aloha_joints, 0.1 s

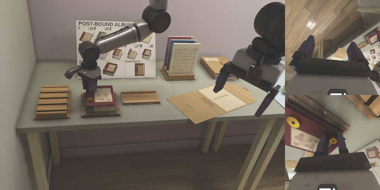R joints -13 -1 35 85 7 -74 153, 222 -429 71, 0 0 -100, -16 -99 0, 28. L joints 39 39 -52 110 55 -92 -139, 473 183 389, 9 -14 -99, -24 -96 12, 94. Torso joints 759. Base. Camera 1021 177 693, -77 -33 -54, -45 89 9
[0.681, 0.688, -0.914, 1.921, 0.967, -1.605, -2.430, 1.00, -0.225, -0.019, 0.614, 1.479, 0.118, -1.287, 2.668, 0.30, 0.759, 0.000, 0.000, 0.000]

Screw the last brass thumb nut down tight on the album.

[0.681, 0.688, -0.914, 1.921, 0.966, -1.605, -2.430, 1.00, -0.240, 0.003, 0.582, 1.479, 0.138, -1.283, 2.599, 0.30, 0.759, 0.000, 0.000, 0.000]
